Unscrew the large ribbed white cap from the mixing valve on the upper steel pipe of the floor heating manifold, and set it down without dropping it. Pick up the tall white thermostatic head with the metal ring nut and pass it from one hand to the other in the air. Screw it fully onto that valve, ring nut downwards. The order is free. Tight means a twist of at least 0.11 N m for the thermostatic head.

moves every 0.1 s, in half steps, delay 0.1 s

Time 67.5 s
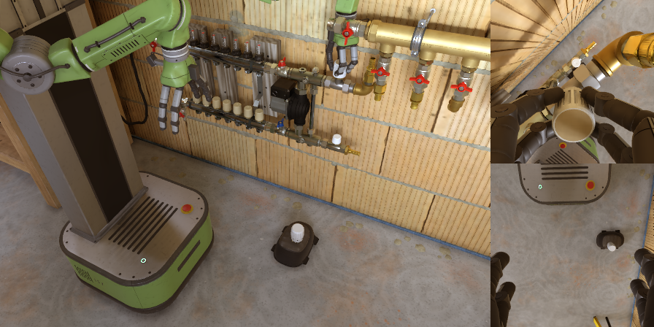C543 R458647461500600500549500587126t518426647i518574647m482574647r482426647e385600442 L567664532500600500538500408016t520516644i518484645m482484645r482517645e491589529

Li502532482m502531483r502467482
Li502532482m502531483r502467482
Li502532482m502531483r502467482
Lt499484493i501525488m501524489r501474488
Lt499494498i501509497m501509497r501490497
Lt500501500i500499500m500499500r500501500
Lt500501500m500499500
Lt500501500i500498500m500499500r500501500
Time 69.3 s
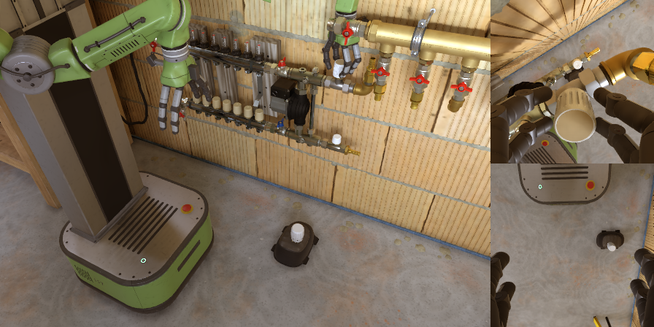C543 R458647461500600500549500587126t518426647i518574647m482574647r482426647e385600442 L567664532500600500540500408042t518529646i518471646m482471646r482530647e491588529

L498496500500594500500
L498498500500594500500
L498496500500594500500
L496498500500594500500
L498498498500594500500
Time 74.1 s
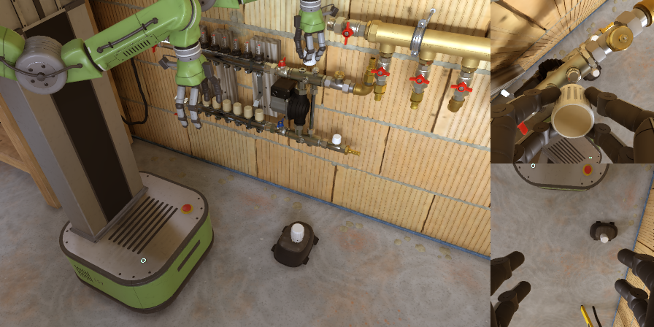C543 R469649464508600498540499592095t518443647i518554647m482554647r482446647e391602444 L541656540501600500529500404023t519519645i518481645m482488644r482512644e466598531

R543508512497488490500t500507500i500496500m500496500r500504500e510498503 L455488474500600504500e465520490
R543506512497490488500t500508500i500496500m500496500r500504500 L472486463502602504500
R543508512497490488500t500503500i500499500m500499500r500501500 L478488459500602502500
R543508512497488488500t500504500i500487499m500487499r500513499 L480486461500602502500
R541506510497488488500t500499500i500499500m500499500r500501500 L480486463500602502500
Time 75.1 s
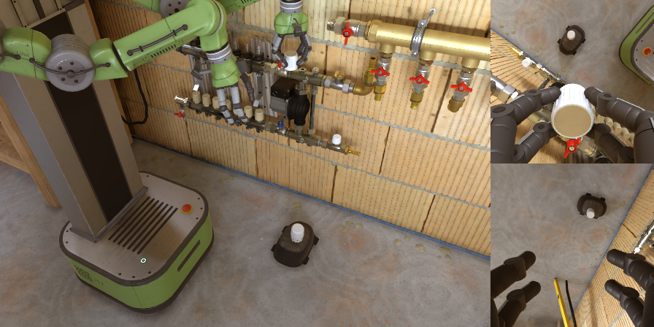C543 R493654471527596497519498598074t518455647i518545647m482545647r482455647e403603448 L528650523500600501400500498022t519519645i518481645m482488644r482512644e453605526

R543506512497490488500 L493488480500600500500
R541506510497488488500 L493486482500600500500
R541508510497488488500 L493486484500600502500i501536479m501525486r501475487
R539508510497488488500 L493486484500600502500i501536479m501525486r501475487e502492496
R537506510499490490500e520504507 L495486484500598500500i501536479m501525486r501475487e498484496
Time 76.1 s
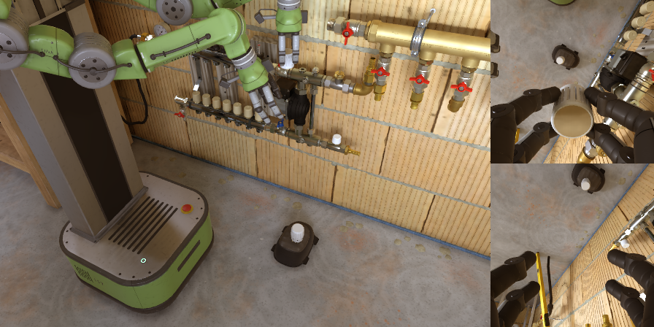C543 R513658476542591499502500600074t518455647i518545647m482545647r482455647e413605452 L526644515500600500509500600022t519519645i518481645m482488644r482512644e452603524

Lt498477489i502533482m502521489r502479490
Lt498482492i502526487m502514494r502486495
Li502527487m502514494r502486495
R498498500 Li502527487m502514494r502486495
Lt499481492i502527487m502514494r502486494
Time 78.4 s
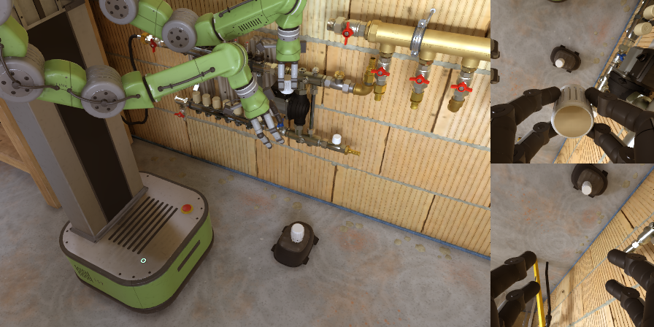C543 R513680476542591500502500600074t518455647i518545647m482545647r482455647e413624452 L526666515500600500512500599023t519520645i518481645m482487644r482513644e452623524

R498542498e500544500 L498542498i502527487m502514494r502486495e502544500
R498544500e500544500 L498544498i502527487m502514494r502486495e502544500
R498540500e500544500 L498540500i502527487m502514494r502486495e502542500
R498540500e500544500 L498540500i502527487m502514494r502486494e502544500
R498542500e500544500 L498544500i502527487m502514494r502486494e502546500
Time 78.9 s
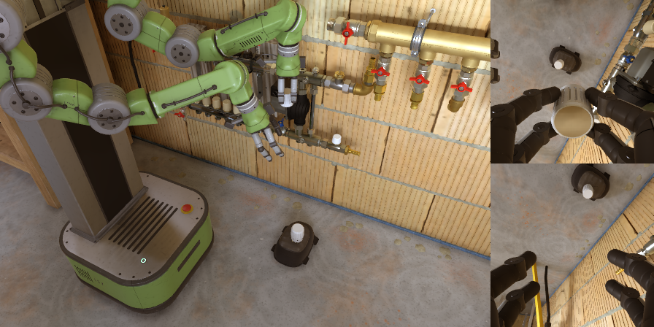C543 R513692476542591500502500600074t518455647i518545647m482545647r482455647e413636452 L526678515500600500512500599023t519520645i518481645m482487644r482513645e452634524

R498546500e500544500 L498544498i502527487m502514494r502486494e500546500
R498542498e500544500 L498540500i502527487m502514494r502486494e502542500
R498540498e500542500 L498540500i502527487m502514494r502486494e502542500
R498540500e500542500 L498540500i502527487m502514494r502486494e502542500
R498542500e502542500 L498540498i502527487m502514494r502486494e500542500
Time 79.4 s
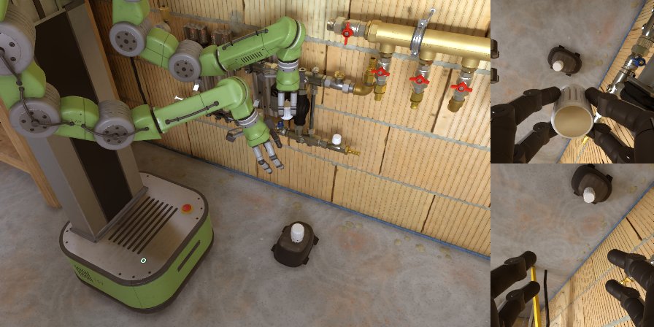C543 R513704476542591500502500600074t518455647i518545647m482545647r482455647e413648452 L526690515500600500512500599023t519520645i518481645m482487644r482513645e452646524

R500540500e502542500 L498540498i502527487m502514494r502486494e500542500
R500538500e500542500 L498538500i502527487m502514494r502486494e502542500
R498540500e500542500 L498540500i502527487m502514494r502486494e502542500
R498540500e500542500 L498540500i502527487m502514494r502486494e502542500
R498540498e500542500 L498540500i502527487m502514494r502486494e502542500
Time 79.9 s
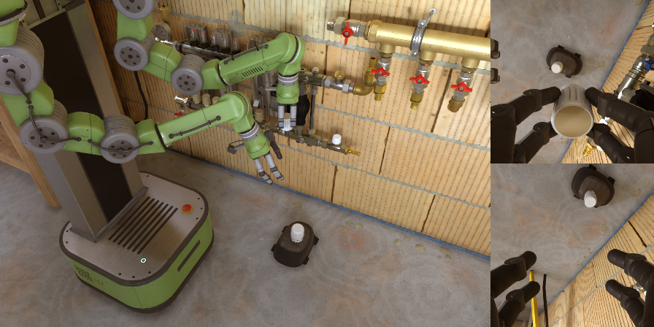C543 R513715476542591500502500600074t518455647i518545647m482545647r482455647e413659452 L526701515500600500512500599023t519520645i518481645m482487644r482513645e452658524

R498540498e500542500 L498540500i502527487m502514494r502486495e502542500
R498540500e500542500 L498540498i502527487m502514494r502486495e502542500
R498536500e500540500 L498536498i502527487m502514494r502486494e502540500
R500528500e500538500 L498528500i502527487m502514494r502486494e502534500
R500518500e502528500 L500518500t499481491i502527487m502514494r502486494e502524500
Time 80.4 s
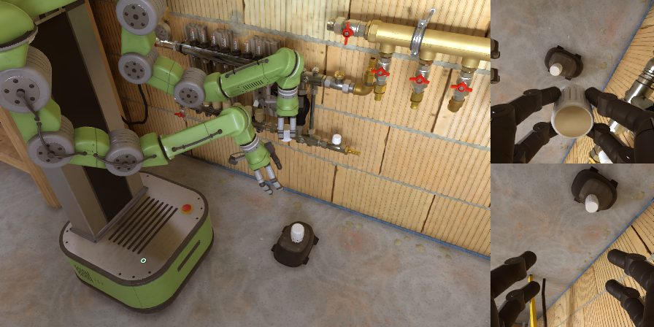C543 R513726476542591500502500600074t518455647i518545647m482545647r482455647e413671452 L526712515500600500512500599023t519520645i518481645m482487644r482513645e452669523

R498510500e500514500 L498510500i502527487m502514494r503486494e502514500
R498502500 L498502500i502527487m502514494r503486494
Li502527487m502514494r503486495
Li502527487m503514494r503487495
Li502527487m503514494r503487495
Li502527487m503514494r503486494
R500500498 L498500500i502527487m503514494r503486494
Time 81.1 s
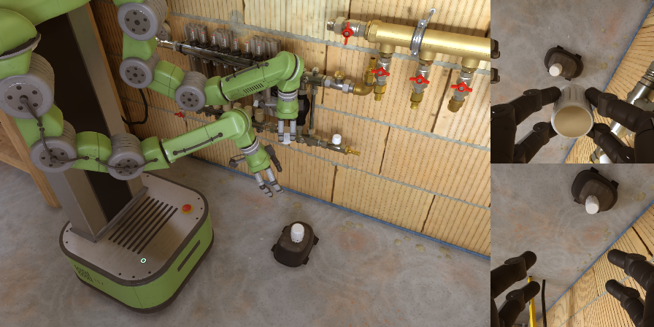C543 R513728476542591500502500600074t518455647i518545647m482545647r482455647e413674452 L526714515500600500512500599023t519520645i518481645m482487644r482513645e452672523

R500506498e500508500 L498506500i502527487m503514494r503486494e502508500
R498516500e500518500 L498514500i502527487m503514494r503486495e502516500
R498524500e500526500 L500524498i502527487m503514494r503487495e502524500
R498530500e500530500 L500532498i502527487m503514494r503487495e500532500
R498540500e500536500 L498538500i502527487m503514494r503486494e500538500
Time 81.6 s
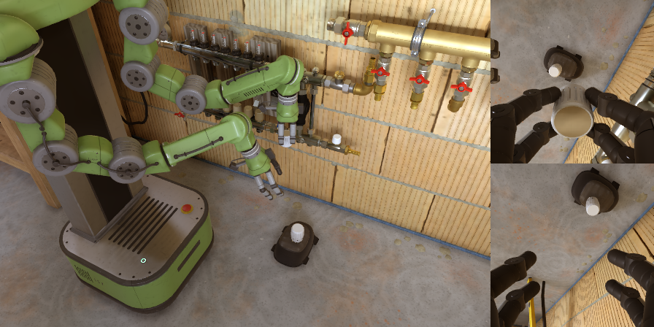C543 R513732476542591500502500600074t518455647i518545647m482545647r482455647e413678452 L526718515500600500512500599023t519520645i518481645m482487644r482513645e452675523

R498546500e500540500 L498542500i502527487m503514494r503486494e500542500
R498544500e500542500 L498544500i503527487m503514494r503486494e500542500
R500540498e500540500 L498542498i503527487m503514494r503487495e500542500
R500538498e500540500 L498538500i503527487m503514494r503487495e500540500
R498538500e500540500 L498538500i503527487m503514494r503487495e502540500
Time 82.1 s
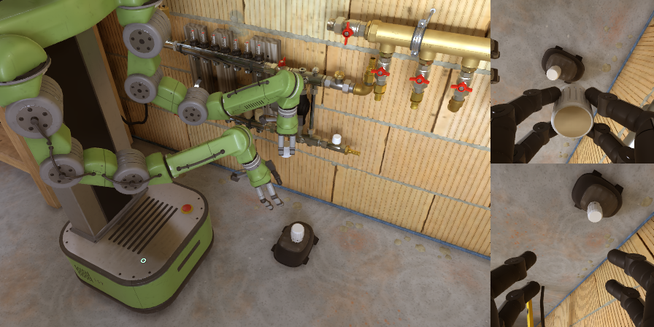C543 R513744476542591500502500600074t518455647i518545647m482545647r482455647e413688452 L526730515500600500512500599023t519520645i518481645m482487644r482513645e452686524

R498536500e500540500 L498536500i503527487m503514494r503486495e502540500
R498538500e500540500 L500538500i503527487m503514494r503486495e502540500
R500538500e500540500 L500538500i503527487m503514494r503486494e502538500
R498538500e500540500 L498538498i503527487m503514494r503486494e500538500
R500536500e500538500 L498534498i503527487m503514494r503486494e500538500
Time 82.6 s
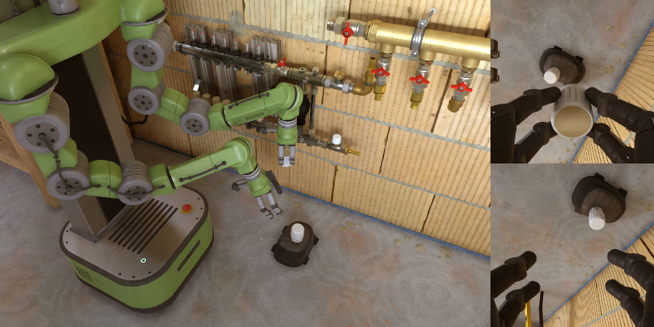C543 R513754476542591500502500600074t518455647i518545647m482545647r482455647e413699452 L526740515500600500512500599023t519520645i518481645m482487644r482513645e452697524

R498536500e500538500 L498534500i503527487m503514494r503487495e502540500
R498540500e500540500 L498540500i503527487m503514494r503487495e500542500
R498540500e500540500 L500540500i503527487m503514494r503487494e500540500
R500538498e500540500 L498538500i503527487m503514494r503487494e502540500
R500536498e500540500 L498536500i503527487m503514494r503487495e502540500
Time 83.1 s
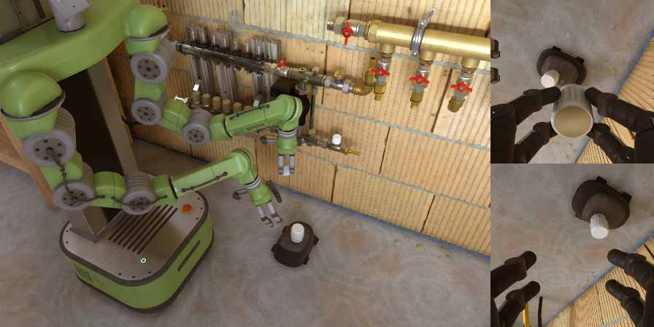C543 R513765476542591500502500600074t518455647i518545647m482545647r482455647e413709452 L526751515500600500512500599023t519520645i518481645m482487644r482513645e452708524

R498538500e500540500 L498538500i503527487m503514494r503487495e500540500
R498540500e500538500 L500540500i503527487m503514494r503487495e500540500
R500538500e500538500 L500538500i503527487m503514494r503487495e502538500
R500536500e500538500 L500534500i503527487m503514494r503487495e502536500
R500534500e500538500 L498532500i503527487m503514494r503487495e500536500
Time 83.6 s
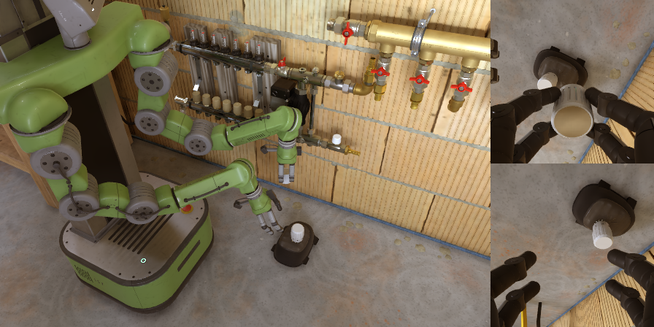C543 R513775476542591500502500600074t518455647i518545647m482545647r482455647e413720452 L526762515500600500512500599023t519520645i518481645m482487644r482513645e452718524

R498536500e500538500 L498536498i503527487m503514494r503487495e500538500
R498536500e500538500 L498538498i503527487m503514494r503487495e500540500
R500536500e500538500 L500536500i503527487m503514494r503487495e502538500
R500536500e500538500 L500536500i503527487m503514494r503487495e502538500
R500536500e500538500 L498536500i503527487m503514494r503487495e500538500
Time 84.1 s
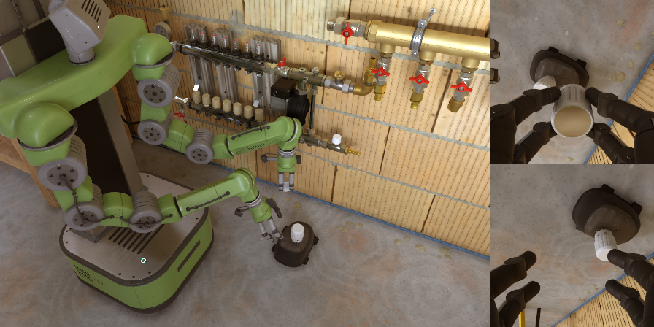C543 R513785476542591500502500600074t518455647i518545647m482545647r482455647e413730452 L526772515500600500512500599023t519520645i518481645m482487644r482513645e452728523

R498538500e500538500 L498536500i503528487m503514494r503487495e500538500
R500536500e500536500 L500534500i503528487m503514494r503487495e502538500
R498534498e500536500 L500534500i503527487m503514494r503487495e502536500
R500528498e500534500 L500528500i503527487m503514494r503487495e502532500
R500520500e500532500 L498520500i503528487m503514494r503487495e502528500
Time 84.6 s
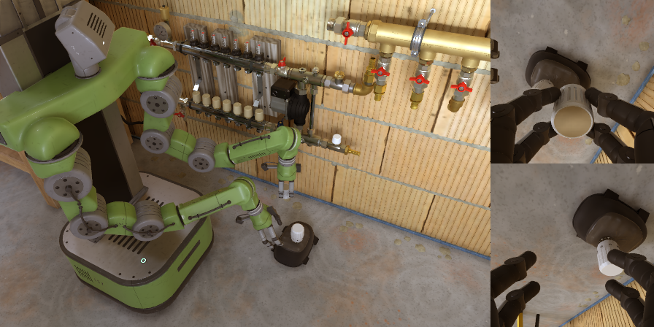C543 R513795476542591500502500600074t518455647i518545647m482545647r482455647e413740452 L526782515500600500512500599023t519520645i518481645m482487644r482513645e452739523

R500510500e500520500 L498510500i503528487m503514494r503487495e502518498
Li503528487m503514494r503487495
Li503528487m503514494r503487495
Li503528487m503514494r503487495
Li503528487m503514494r503487495
Li503528487m503514494r503487495
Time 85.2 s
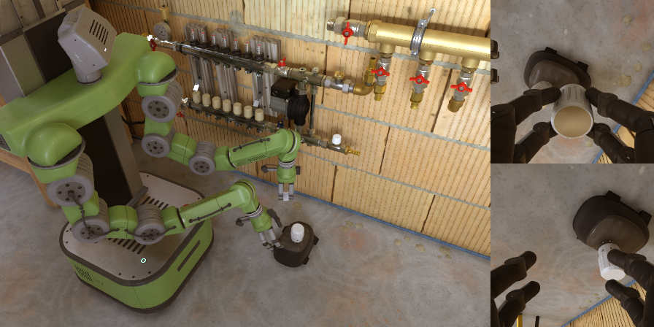C543 R513797476542591500502500600074t518455647i518545647m482545647r482455647e413744452 L526784515500600500512500599023t519520645i518481645m482487644r482513645e452742524

R506502508t500504500i500496500m500496500r500504500 Li503528487m503514494r503487495
R523510525502500500500i500495500m500495500r500505500 Li503528487m503514494r503487495
R540516544504500500500t500504500i500495500m500495500r500505500 Li503528487m503514494r503487495
R553522557506498502500t500505500i500495500m500495500r500505500 Li503528487m503514494r503487495
R559526563508498502500t500505500i500495500m500495500r500505500 Li503528487m503514494r503487495
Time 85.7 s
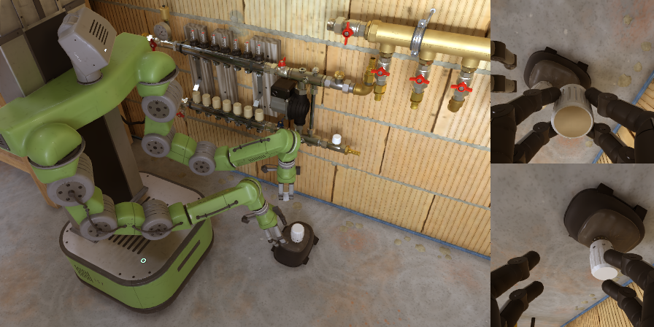C543 R519800483542591501502498600065t518459647i518540647m482540647r482460647e419743455 L526784515500600500512500599023t519520645i518481645m482487644r482513645e452742524

R561534561508500502500t500502500 Li503528487m503514494r503487495
R555542551506500500500t500510498i500485498m500485498r500515498 Li503528487m503514494r503487495
R542550530504500500500t500503500i500497500m500497500r500503500 Li503528486m503514494r503487495
R527546511t500499500i500502500m500502500r500498500 Li503528486m503514494r503487495
R512524503t500496501 L500498498i503528486m503514494r503487494
